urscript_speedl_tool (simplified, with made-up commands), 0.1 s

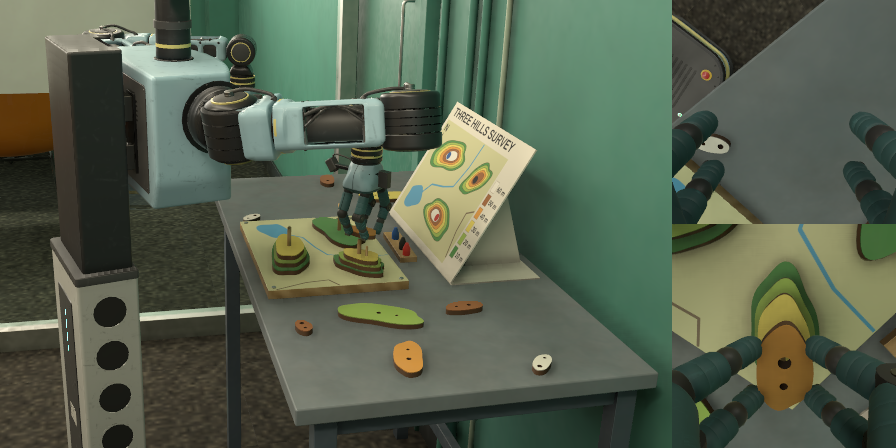R 69 600 1647, -1 100 0, 60 0 80, 25, tips 19 -20 130, 19 20 130, -19 21 130, -19 -21 131. L -204 555 2082, 0 100 0, 40 0 92, 82, tips 19 49 131, 19 -49 131, -19 -49 131, -19 49 131. Base. Camera 1521, 1 34 94, 100 -3 0

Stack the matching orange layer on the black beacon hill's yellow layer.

right: speedl(in_tool([0.000, 0.000, 0.000, 0.00, 0.00, 0.00]), a=5)
right: rq_move(232)
right: set_thumb([0.000, 0.000, 0.000])
right: set_index([0.000, 0.000, 0.000])
right: set_middle([0.000, 0.000, 0.000])
right: set_ring([0.000, 0.000, 0.000])
left: speedl(in_tool([0.000, 0.000, 0.000, 0.00, 0.00, 0.00]), a=5)
left: rq_move(68)
left: set_thumb([0.000, 0.000, 0.000])
left: set_index([0.000, 0.000, 0.000])
left: set_middle([0.000, 0.000, 0.000])
left: set_ring([0.000, 0.000, 0.000])
set_base([0.000, 0.000, 0.00])
